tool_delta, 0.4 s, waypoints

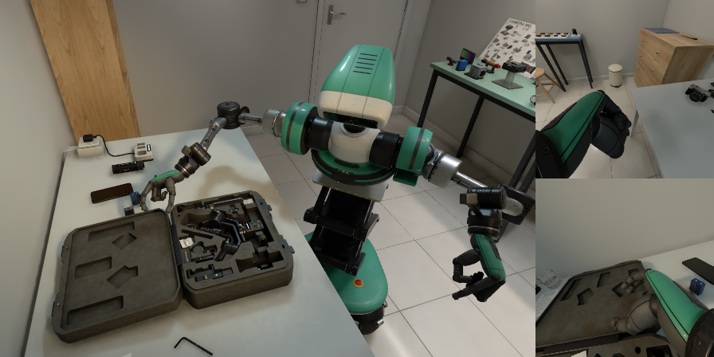R -332 742 861, -7 62 -78, -100 -4 6, 57, tips 15 12 125, 24 85 126, 6 83 125, -10 40 66, -21 39 59. L 418 634 474, -57 79 -24, -40 0 92, 0, tips 21 -44 80, 17 -48 124, 6 -44 74, -10 -41 66, -22 -39 59. Base. Camera 1615, 1 58 81, 100 -2 0

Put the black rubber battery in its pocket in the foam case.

R427584413468496521503t500497500i500499500m500501500r500500500l500499500 L500500500t500500500i500500500m500500500r500500500l500500500 B500500500
